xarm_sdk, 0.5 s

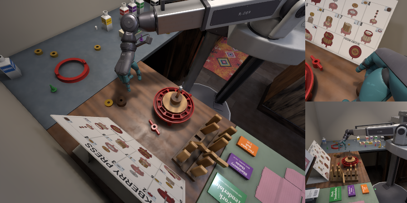R 478 -479 127, 10 42 -90, 97 -22 0, 39, tips 15 8 122, 15 87 123, 6 36 87, -9 31 78, -18 32 70. Base. Camera 853 -318 641, -53 -9 -85, -33 94 10
arm.set_servo_cartesian([478.5, -478.8, 127.4, 179.9, -25.6, 77.0])
arm.set_gripper_position(353)
arm.move_thumb(14.7, 8.0, 122.2)
arm.move_index(15.1, 87.2, 122.5)
arm.move_middle(6.2, 36.2, 87.0)
arm.move_ring(-8.7, 31.4, 78.5)
arm.move_little(-18.1, 31.9, 70.3)
base.move(0.0, 0.0, 0.0)

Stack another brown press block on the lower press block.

arm.set_servo_cartesian([479.0, -477.5, 127.7, 179.9, -25.5, 77.0])
arm.set_gripper_position(349)
arm.move_thumb(15.1, 7.9, 122.2)
arm.move_index(15.1, 87.5, 122.9)
arm.move_middle(6.2, 36.3, 87.2)
arm.move_ring(-9.0, 31.0, 77.8)
arm.move_little(-17.8, 32.5, 70.1)
base.move(-15.0, -28.0, 0.0)
